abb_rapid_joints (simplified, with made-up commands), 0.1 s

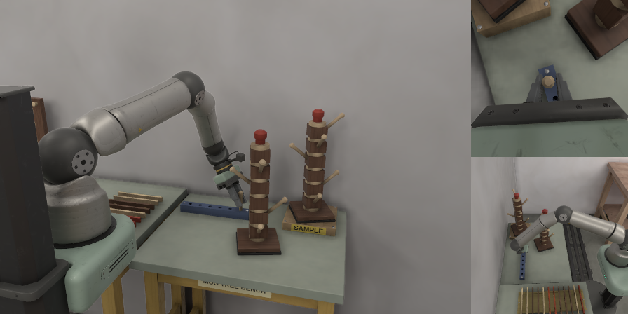R joints 21 72 21 68 -62 61 -49, 644 -211 779, -12 -49 -87, -97 24 0, 23. Torso joints 572. Base. Camera -635 -524 1391, 92 24 -32, 25 -97 1
MoveAbsJ [20.9,72.4,21.3,67.9,-61.7,61.0,-48.7], v10, fine, tool0;
g_MoveTo 22.6;
Set_torso [572.5];
Set_base [0.0,0.0,0.0];

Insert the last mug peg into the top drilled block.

MoveAbsJ [20.8,72.5,21.2,67.8,-61.7,60.9,-48.7], v20, fine, tool0;
g_MoveTo 0.0;
Set_base [0.0,-0.2,0.0];
